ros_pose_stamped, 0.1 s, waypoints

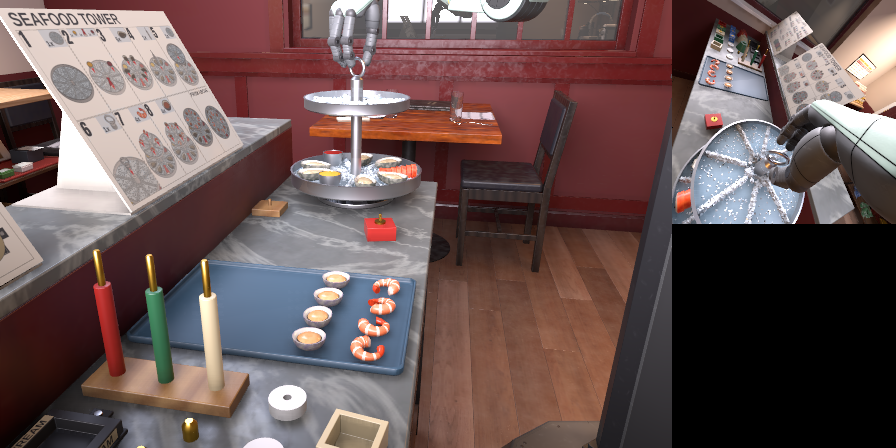R 304 -606 320, 0 0 -100, 97 24 0, 40, tips 19 27 149, 31 85 150, 8 86 150, -13 48 80. Base. Camera 959 430 404, -47 -81 -36, -86 50 0
pose: {position: {x: 0.3036, y: -0.6058, z: 0.3197}, orientation: {x: 0.617, y: 0.787, z: 0.001, w: 0.001}}
gripper: {position: 0.0398}
thumb: {thumb_x: 0.0191, thumb_y: 0.0267, thumb_z: 0.1489}
index: {index_x: 0.0307, index_y: 0.0852, index_z: 0.1497}
middle: {middle_x: 0.0081, middle_y: 0.0859, middle_z: 0.1497}
ring: {ring_x: -0.0134, ring_y: 0.0484, ring_z: 0.0801}
base: {forward: 0.0000, left: 0.0000, turn_left: 0.000}

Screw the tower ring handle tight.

pose: {position: {x: 0.3041, y: -0.6049, z: 0.3105}, orientation: {x: 0.628, y: 0.778, z: 0.000, w: -0.001}}
gripper: {position: 0.0401}
thumb: {thumb_x: 0.0198, thumb_y: 0.0268, thumb_z: 0.1490}
index: {index_x: 0.0307, index_y: 0.0850, index_z: 0.1497}
middle: {middle_x: 0.0081, middle_y: 0.0853, middle_z: 0.1501}
ring: {ring_x: -0.0136, ring_y: 0.0487, ring_z: 0.0802}
base: {forward: 0.0001, left: 0.0000, turn_left: 0.000}
